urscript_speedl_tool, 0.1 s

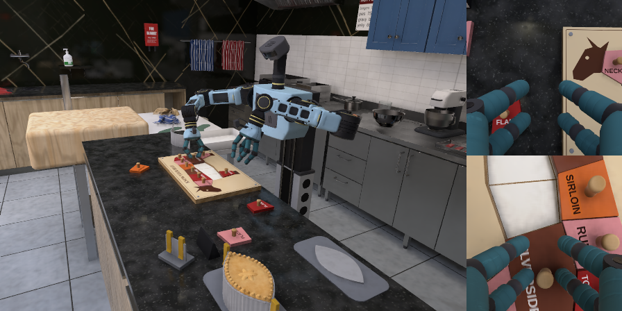R -177 563 1531, 15 92 -36, -95 3 -31, 26, tips 19 -22 132, 19 21 131, -19 19 131, -19 -19 131. L 40 429 1156, -38 90 -20, -48 0 88, 27, tips 19 21 132, 19 -22 132, -19 -22 131, -19 22 131. Base. Camera 612, 1 34 94, 100 -3 0

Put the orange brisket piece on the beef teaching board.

speedl(in_tool([0.000, 0.000, 0.000, 0.00, 0.00, 0.00]), a=5) # right
rq_move(197) # right
set_thumb([0.000, 0.009, 0.001]) # right
set_index([0.000, -0.013, 0.001]) # right
set_middle([0.000, 0.000, 0.000]) # right
set_ring([0.000, 0.000, 0.000]) # right
speedl(in_tool([0.000, 0.000, 0.000, 0.00, 0.00, 0.00]), a=5) # left
rq_move(193) # left
set_thumb([0.000, 0.000, 0.000]) # left
set_index([0.000, 0.000, 0.000]) # left
set_middle([0.000, 0.000, 0.000]) # left
set_ring([0.000, 0.000, 0.000]) # left
set_base([0.000, 0.000, 0.00])
